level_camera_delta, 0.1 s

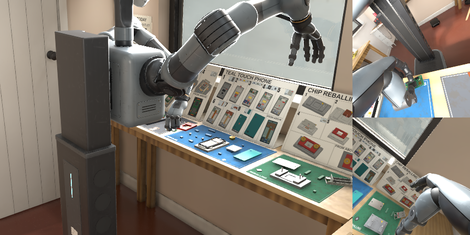R 421 230 1316, 0 100 1, 75 -1 66, 96, tips 17 -13 122, 29 106 123, 6 107 125, -18 107 121. L 4 632 1704, 3 100 6, 38 -7 92, 1, tips 17 -33 108, 25 -58 110, 6 -44 66, -13 -41 58. Base. Camera 667, 1 32 95, 100 -3 0

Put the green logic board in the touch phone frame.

R501500500t500500500 L537496490500505500499t501495498i500504497m500500501r500500500 B500500500
